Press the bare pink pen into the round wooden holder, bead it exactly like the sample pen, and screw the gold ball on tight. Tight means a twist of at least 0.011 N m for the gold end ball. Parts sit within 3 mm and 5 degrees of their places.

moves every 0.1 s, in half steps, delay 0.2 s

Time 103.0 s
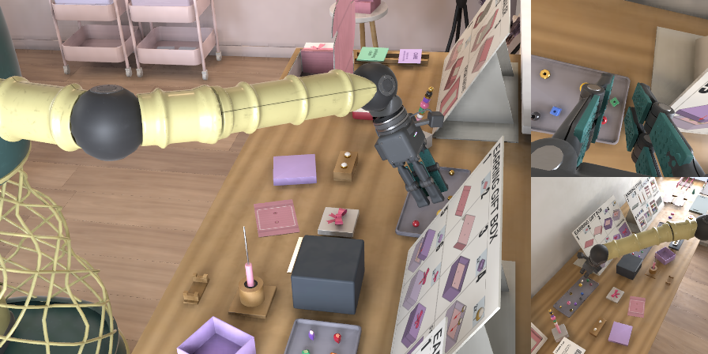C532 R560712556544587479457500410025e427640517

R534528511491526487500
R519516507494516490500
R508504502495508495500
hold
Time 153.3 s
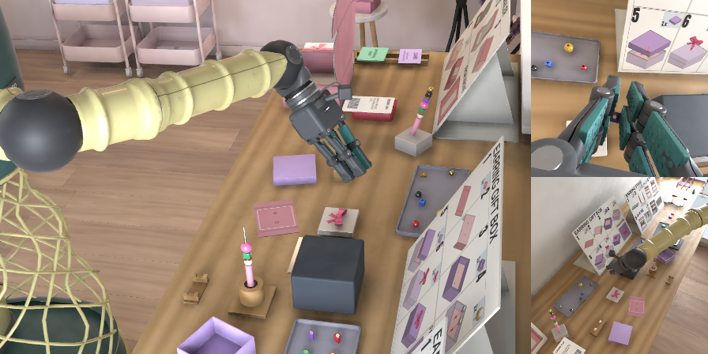C532 R521693554553579470449500414012e410628491

R428474434500484502500e410490423
R426474434500484502500e405496426
R427476432500484502500
R425482431502484500500
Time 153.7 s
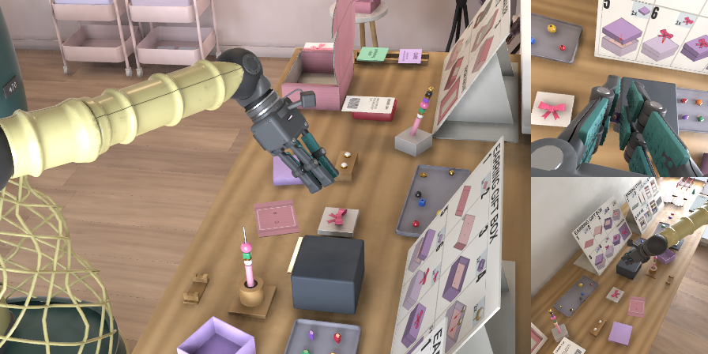C532 R505688539556579476461500408012e391626473

R425486431502486500500
R428492434500490502500
R435500440
R450504452500498502500
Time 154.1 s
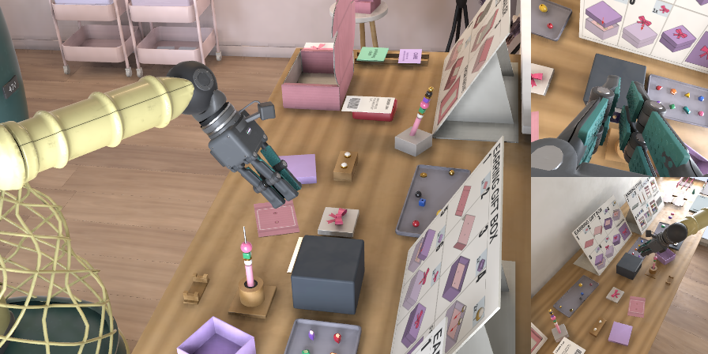C532 R489684524558579483471500404012e368626458

R465504468500498500500
R483502485
R497500497
hold
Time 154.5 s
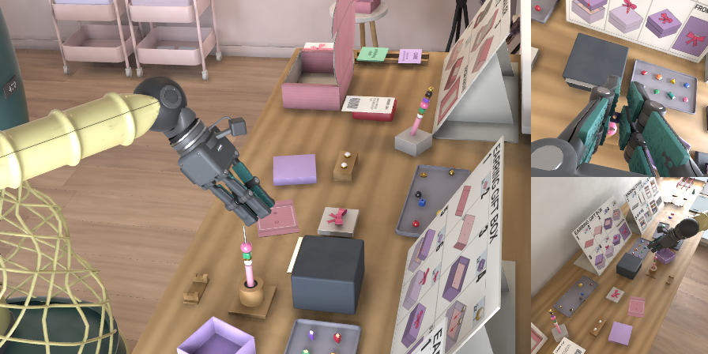C532 R478684515558580484473500404012e351628451

hold
R498500500
R496500501
R491502502
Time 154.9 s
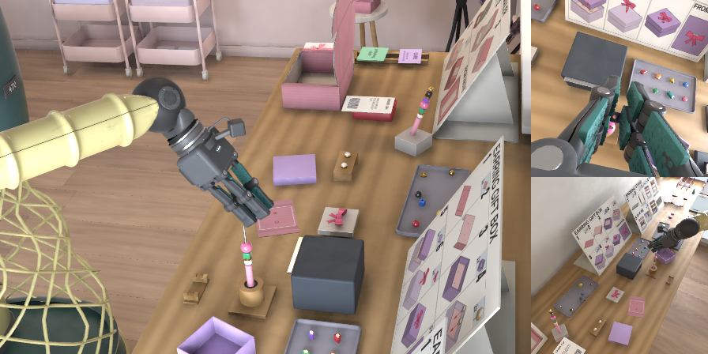C532 R479684514558580484473500404012e351628451

R489502503
R489502503
R489504501
R494506500
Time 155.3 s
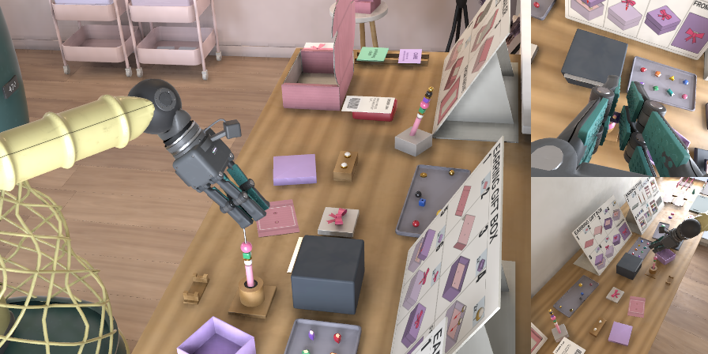C532 R477685515558580484473500404012e350628451

R498510501
R500510502
R501508502e504510501
R500504502
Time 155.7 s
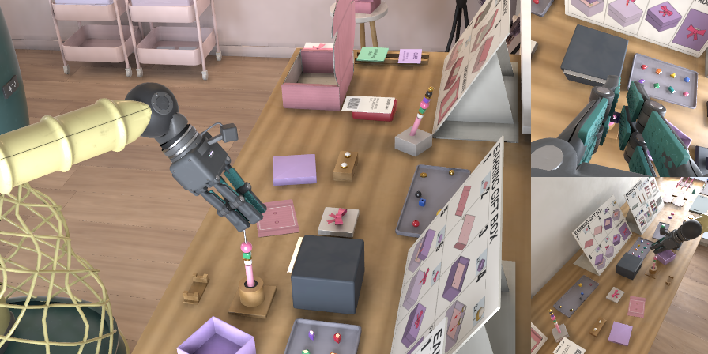C532 R475687515558580484473500404012e349629450

hold
hold
R500502502
R500518502
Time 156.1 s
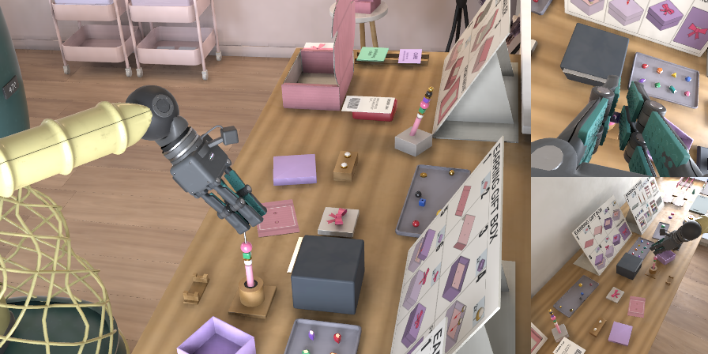C532 R475688515558580484473500404012e349630450

R500532500
R502532500
R500522502
R500510502
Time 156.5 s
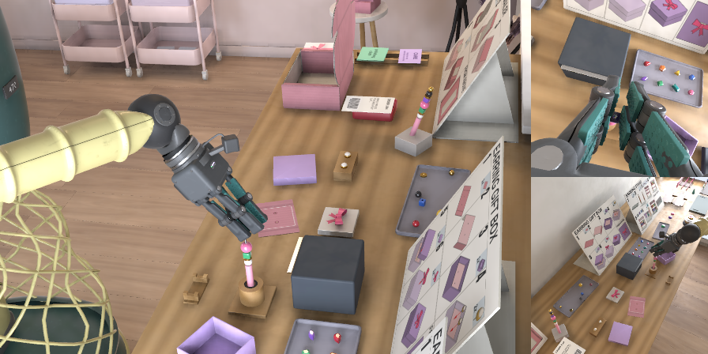C532 R476693514558580483473500404012e349631450

hold
hold
R500500502500500500514
R500500502500500500508
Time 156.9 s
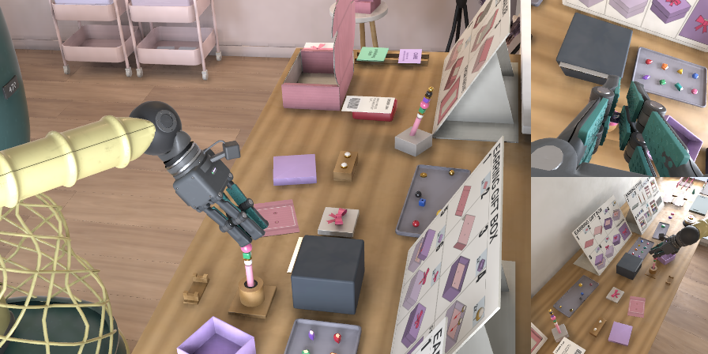C532 R476695515558580483473500404012e350632450

hold
hold
R500496500
R500478500
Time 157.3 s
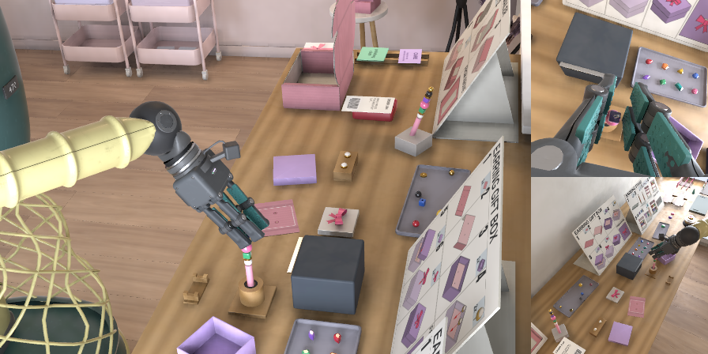C532 R476695515558580484473500404020e350632450

R501456504500500500506
R513438516
R528434528
R550460548e565480527
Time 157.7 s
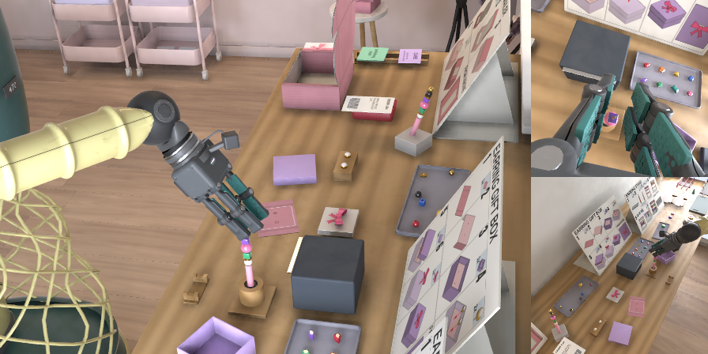C532 R476688515558580484473500404026e349631450

R566492566e590490537
R574514573e600494546
R574520573e597496550
R572524574e592498552
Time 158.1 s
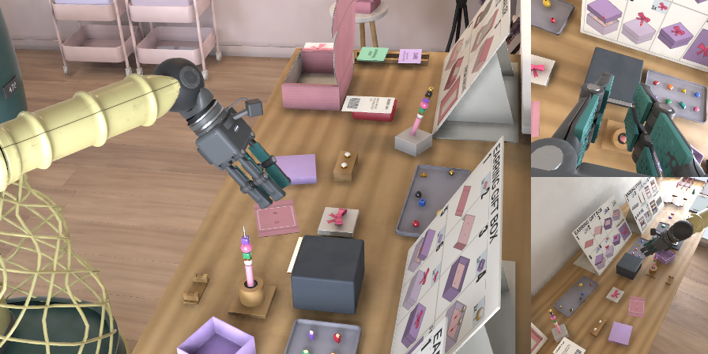C532 R488682526558580484473500404026e363626456

R570526572e589506556
R570528572
R573528570
R570528572
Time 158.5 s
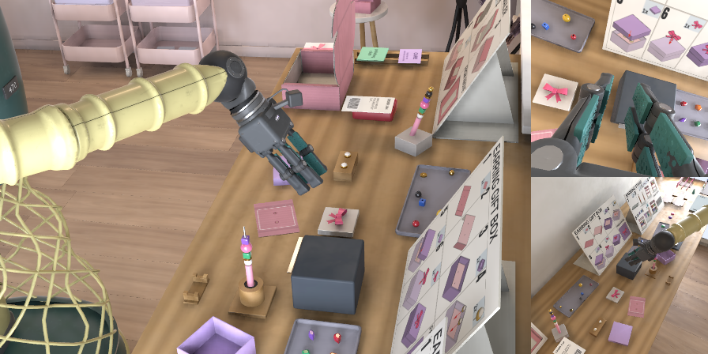C532 R504688542557580483473500404026e383626468

R570526572
R571528570
R571530570e569524571
R570528572e566526575
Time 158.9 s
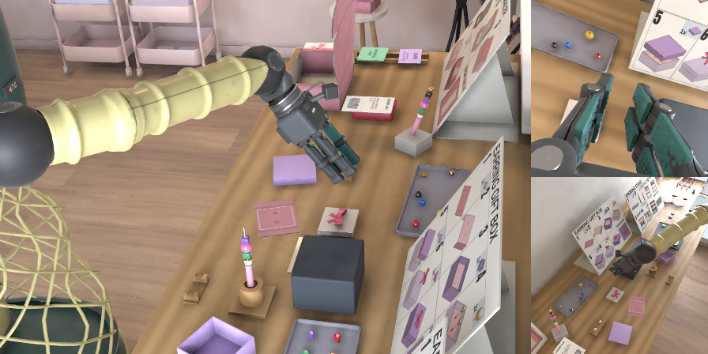C532 R520694558558580483473500404026e401627482

R570528572e564522580
R571528570e561522584
R571528570e555522584
R571530570e552530588
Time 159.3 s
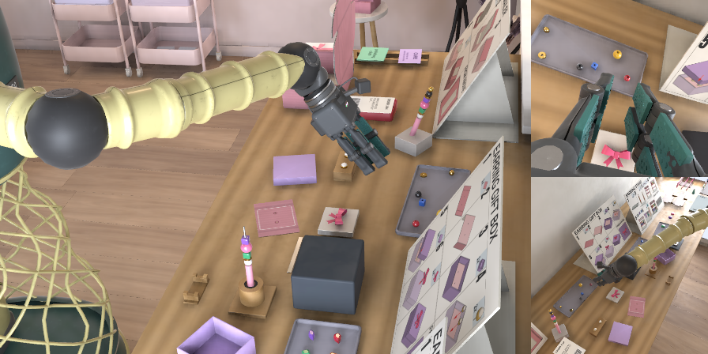C532 R536700573557580483473500404026e416632500

R571530570
R569534567
R566540564
R561548561
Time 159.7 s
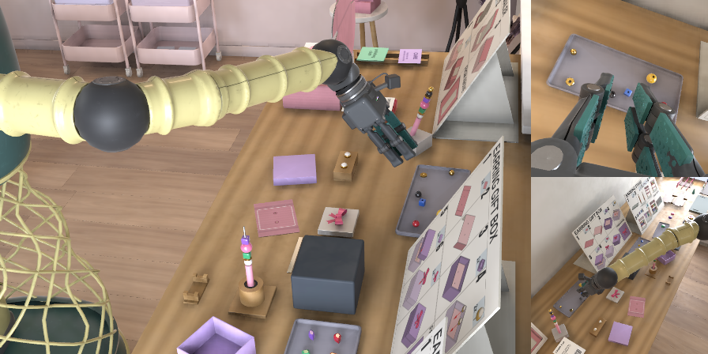C532 R552707589557580484473500404026e428638520

R555552553
R540542537
R525530523
R510516509
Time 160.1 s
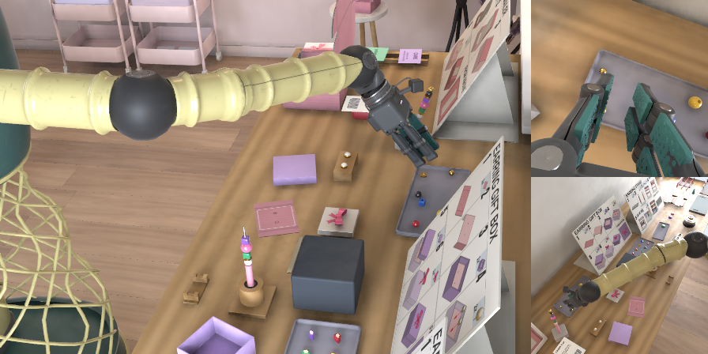C532 R565718602557580484473500404026e436646541

hold
hold
R500498498
R500502498500500500496
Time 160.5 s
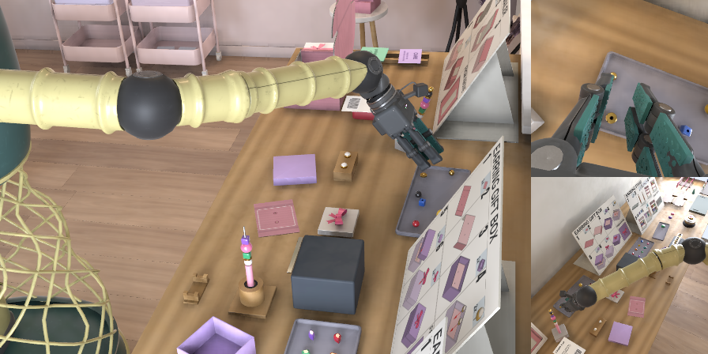C532 R567721604558580484473500404026e437650547

R502514499
R502524499
R500526500500500500506
R500522500
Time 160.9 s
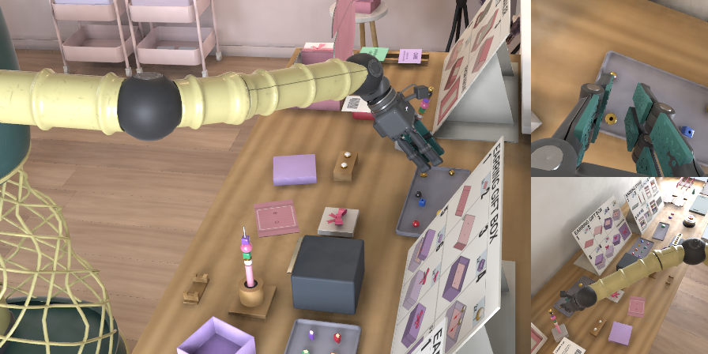C532 R568724603558580484473500404026e437651548

R500516500
hold
R500502502
R500500502500500500488
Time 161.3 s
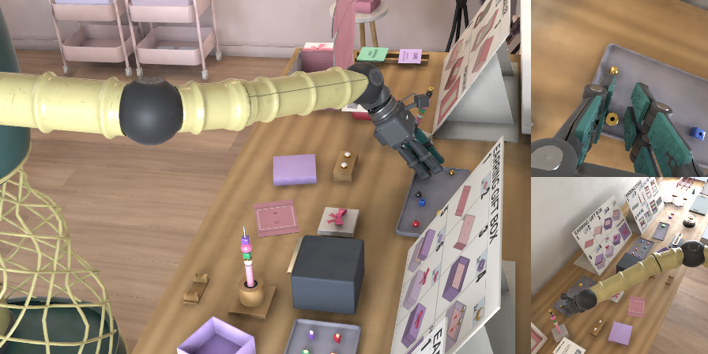C532 R568727603558580484473500404022e437653549

hold
hold
hold
R500500500500500500495
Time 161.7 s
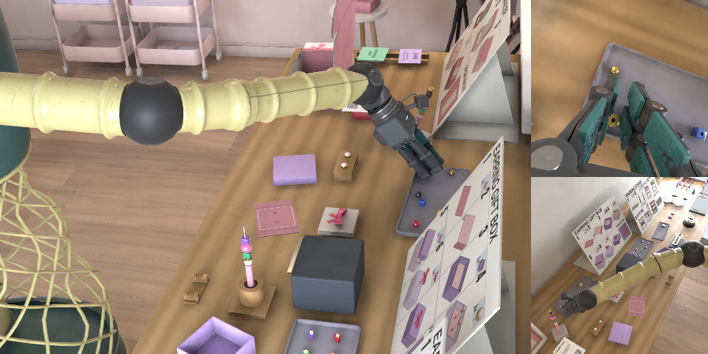C532 R568727603558580484473500404014e437653549

hold
hold
R498476500
R497450497
R488426489
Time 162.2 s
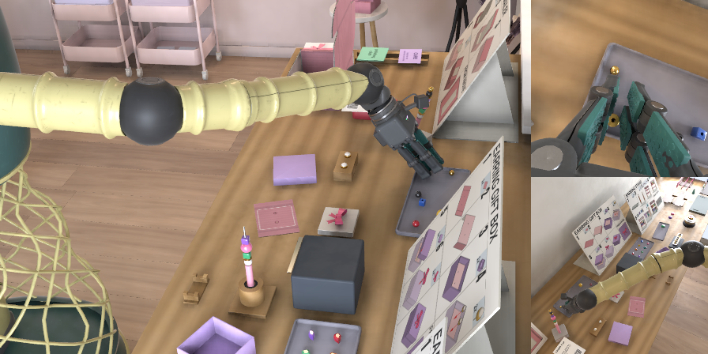C532 R568727603558580484473500404014e437653549

R475416475
R456428454
R438448435
R430464426e461472393
